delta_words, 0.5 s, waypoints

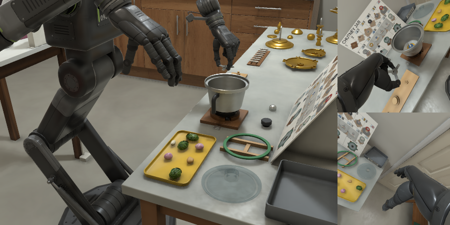R -44 264 695, 0 100 0, 90 0 -44, 96, tips 15 -12 123, 21 106 124, 4 106 125, -13 107 122, -28 104 102. L 186 449 1245, 1 100 0, -59 1 81, 23, tips 15 -21 125, 15 -72 125, 6 -45 63, -10 -42 56, -22 -42 51. Base. Camera 584, -1 46 89, 100 3 0

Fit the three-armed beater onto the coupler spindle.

R down 1 near 1 tipaway 0 L left 13 up 37 near 114 ccw 1 close 15t502486498i501513498m500500500r500500500l501500500 B500500500
